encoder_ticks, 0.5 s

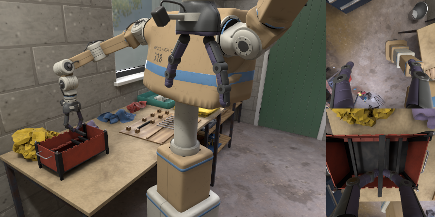R joints 48 61 -66 85 -75 -17 -90, 332 -454 173, -1 1 -100, -96 -29 1, 4, tips 0 -10 145, 0 11 146. L joints 157 42 -135 110 -84 44 -129, 321 360 559, 0 0 -100, 0 -100 0, 126, tips 0 75 146, 0 -74 147. Torso joints 725. Base. Camera 621 669 672, -56 -76 -34, -80 59 1
2599,2738,1295,3010,1200,1852,1030,4,0,-10,145,0,11,146,3838,2528,514,3303,1097,2552,583,126,0,75,146,0,-74,147,725,0,0,2048

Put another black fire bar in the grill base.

2616,2691,1269,2938,1222,1847,970,0,0,25,120,0,-40,100,3840,2528,514,3304,1096,2553,582,126,0,75,146,0,-74,147,724,0,0,2048
